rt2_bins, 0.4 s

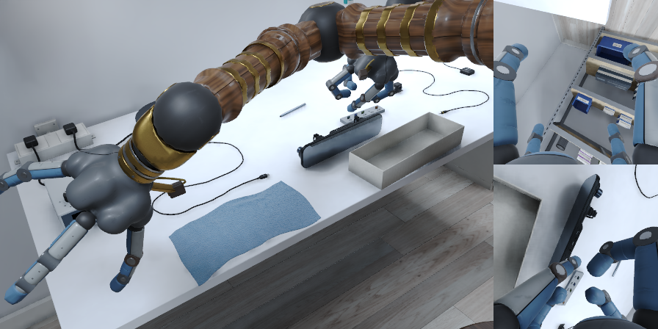R 682 50 135, 29 22 -93, 92 -32 22, 15, tips 0 0 179, 34 0 132, 0 34 132, -34 0 132. L 451 835 281, 41 65 -64, -47 -46 -76, 195, tips 0 110 179, 110 0 179, 0 -110 179, -110 0 179. Camera -112 824 712, 72 -39 -57, -53 -85 -8

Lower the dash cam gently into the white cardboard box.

0 128 128 129 128 127 128 230 128 123 130 129 128 132 128 129 132 127 128 132 128 128 128 128 128 128 0 128 128 128 128 128 128 128 128 128 128 128 128
